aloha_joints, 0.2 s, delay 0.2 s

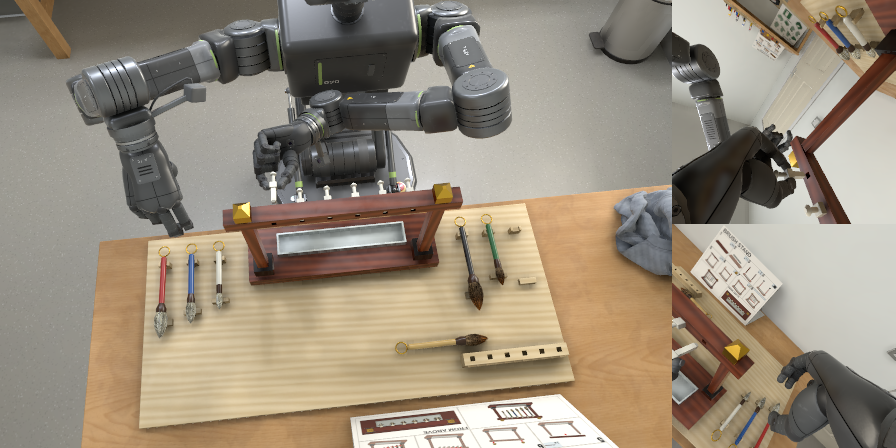R joints 130 57 -67 89 89 -101 23, 521 -332 324, -1 0 -100, 99 17 -1, 40, tips 15 19 124, 24 75 125, 6 74 125, -10 40 66, -21 39 59. L joints 129 0 -104 120 -7 -80 16, 466 -181 282, 94 -7 34, 7 100 0, 3, tips 15 -33 124, 16 -57 126, 6 -44 65, -10 -42 58, -21 -40 53. Torso joints 131. Base. Camera 919 -103 1090, -41 3 -91, 11 99 -2
[2.246, -0.001, -1.809, 2.098, -0.120, -1.392, 0.271, 0.03, 0.015, -0.033, 0.124, 0.016, -0.057, 0.126, 0.006, -0.044, 0.065, -0.010, -0.042, 0.058, -0.021, -0.040, 0.053, 2.273, 1.003, -1.162, 1.551, 1.555, -1.771, 0.396, 0.42, 0.015, 0.019, 0.124, 0.024, 0.075, 0.125, 0.006, 0.074, 0.125, -0.010, 0.040, 0.066, -0.021, 0.039, 0.059, 0.131, 0.000, 0.000, 0.000]

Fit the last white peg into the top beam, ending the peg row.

[2.197, -0.014, -1.764, 2.060, -0.117, -1.417, 0.210, 0.00, 0.016, -0.039, 0.123, 0.017, -0.051, 0.124, 0.006, -0.044, 0.065, -0.010, -0.042, 0.058, -0.021, -0.040, 0.053, 2.282, 0.999, -1.160, 1.547, 1.556, -1.778, 0.396, 0.42, 0.015, 0.019, 0.124, 0.024, 0.074, 0.125, 0.006, 0.074, 0.125, -0.010, 0.040, 0.066, -0.021, 0.039, 0.059, 0.129, 0.000, 0.000, 0.000]
